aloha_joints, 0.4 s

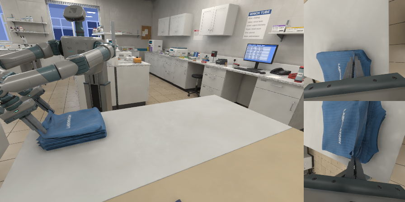R joints 75 23 -89 95 -77 68 -149, 520 40 108, -31 43 -85, 49 -69 -53, 5. L joints 84 8 -100 46 -93 101 74, 719 170 109, -24 33 -91, 53 -74 -41, 5. Torso joints 750. Base. Camera 1234 805 555, -91 -15 -38, -18 98 4
[1.471, 0.132, -1.750, 0.799, -1.623, 1.765, 1.289, 0.04, 1.313, 0.408, -1.560, 1.662, -1.343, 1.191, -2.606, 0.04, 0.750, 0.000, 0.000, 0.000]

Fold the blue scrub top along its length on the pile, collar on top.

[1.455, 0.114, -1.754, 0.757, -1.627, 1.753, 1.276, 0.03, 1.294, 0.414, -1.560, 1.653, -1.348, 1.179, -2.629, 0.03, 0.750, 0.000, 0.000, 0.000]
